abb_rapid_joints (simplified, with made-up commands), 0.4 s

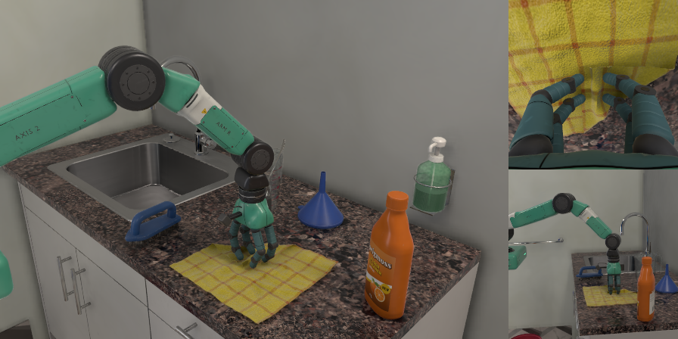R joints 14 63 72 -1 45 -104, 645 -154 16, 0 -1 -100, 0 100 -1, 27, tips 18 -21 146, 18 22 146, -18 22 146, -18 -21 146. Torso joints 932. Camera 8 -855 636, 62 68 -39, 74 -67 1
MoveAbsJ [14.5,63.2,71.7,-0.9,44.8,-104.0], v10, fine, tool0;
g_MoveTo 26.7;
Set_thumb [18.1,-20.6,146.4];
Set_index [18.4,22.1,146.3];
Set_middle [-18.4,22.4,146.3];
Set_ring [-18.4,-21.2,146.5];
Set_torso [931.5];

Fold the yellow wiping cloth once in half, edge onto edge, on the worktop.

MoveAbsJ [13.3,62.7,72.9,-3.0,43.7,-101.4], v30, fine, tool0;
g_MoveTo 14.0;
Set_thumb [18.1,-14.0,146.4];
Set_index [18.4,15.3,146.0];
Set_middle [-18.4,15.6,146.1];
Set_ring [-18.4,-13.1,146.5];
